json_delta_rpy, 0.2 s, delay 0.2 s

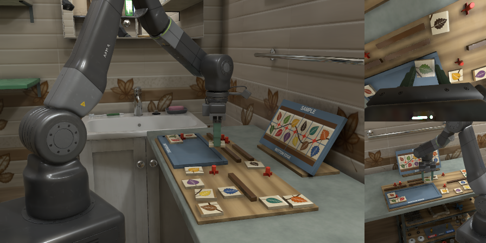R 543 -45 927, 0 -1 -100, -69 -73 0, 50. Base. Camera -188 -773 1215, 62 76 -22, 77 -63 -1

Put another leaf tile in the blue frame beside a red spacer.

{"arm": {"position": {"x": 11.2, "y": 31.8, "z": 0.2}, "rotation": {"roll": -0.2, "pitch": 0.1, "yaw": 17.3}, "grip": 0.44}}
